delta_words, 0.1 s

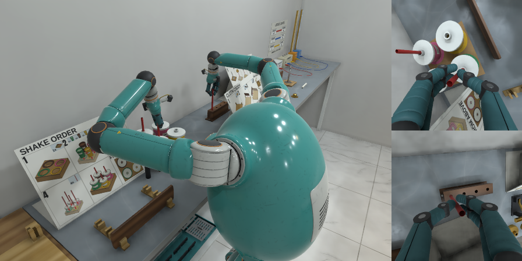R 97 551 1487, 0 96 29, 66 -22 72, 2, tips 0 -11 146, 12 7 146, -12 9 148. L -158 520 1019, 11 94 33, 34 28 -90, 1, tips 0 9 146, 12 -7 146, -12 -11 148. Base. Camera 722, 0 48 88, 100 0 0

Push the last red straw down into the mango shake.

R right 0 close 2t500503499i500500500m500495498 L down 16 cw 1 close 1t500496499i500500500m500505498 B500500500
